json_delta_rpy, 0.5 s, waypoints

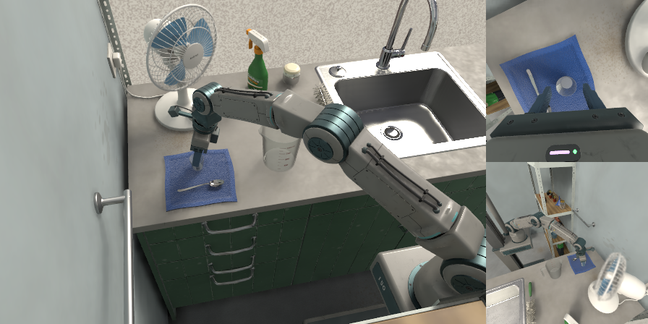R 562 -532 67, 21 -6 -98, -29 -96 0, 62. Camera 581 238 948, -13 -62 -77, -98 19 0

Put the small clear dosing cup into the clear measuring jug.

{"arm": {"position": {"x": 3.2, "y": -0.6, "z": -18.6}, "rotation": {"roll": -0.2, "pitch": 0.3, "yaw": 0.5}}}
